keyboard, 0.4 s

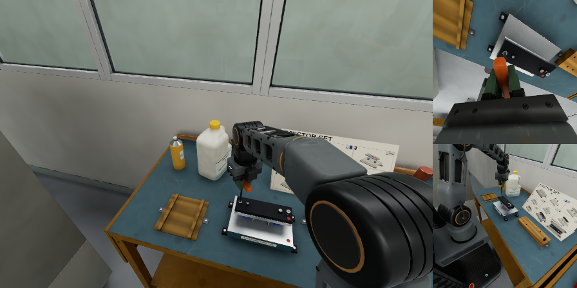R 85 470 424, 0 100 0, 92 0 40, 15. Base. Camera 687, 0 59 81, 100 0 0

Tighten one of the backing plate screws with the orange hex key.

> r6 q11 x15
